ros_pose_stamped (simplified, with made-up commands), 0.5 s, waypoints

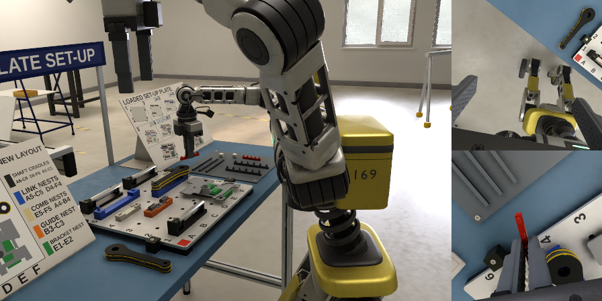R 377 -464 953, 0 0 -100, -68 74 0, 6. L 334 226 1313, 0 0 -100, 0 -100 0, 110. Base. Camera 150 864 1403, 7 -95 -31, -100 -6 -4
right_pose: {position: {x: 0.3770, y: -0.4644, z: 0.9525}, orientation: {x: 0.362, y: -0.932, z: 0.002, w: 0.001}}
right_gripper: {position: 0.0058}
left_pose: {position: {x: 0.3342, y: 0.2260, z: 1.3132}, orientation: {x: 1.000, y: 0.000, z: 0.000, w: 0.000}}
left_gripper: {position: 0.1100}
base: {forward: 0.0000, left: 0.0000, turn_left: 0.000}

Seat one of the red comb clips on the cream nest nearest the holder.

right_pose: {position: {x: 0.4540, y: -0.3961, z: 0.9335}, orientation: {x: 0.529, y: -0.849, z: 0.001, w: 0.000}}
right_gripper: {position: 0.0002}
left_pose: {position: {x: 0.3341, y: 0.2260, z: 1.3132}, orientation: {x: 1.000, y: 0.000, z: 0.000, w: 0.001}}
